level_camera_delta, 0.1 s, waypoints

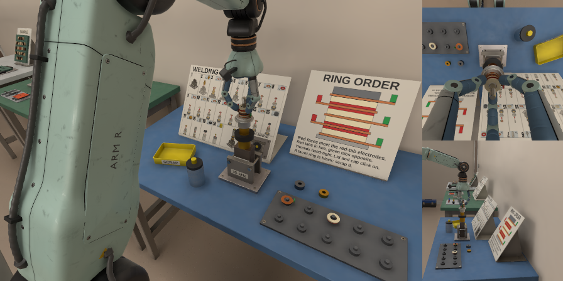R 65 296 586, 0 100 -1, -45 1 90, 26, tips 0 -21 147, 18 11 146, -18 11 146. Base. Camera 559, -5 57 82, 100 8 0

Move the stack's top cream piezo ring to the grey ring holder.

R500492500500500500485t500505498i496497498m506496498 B499500500
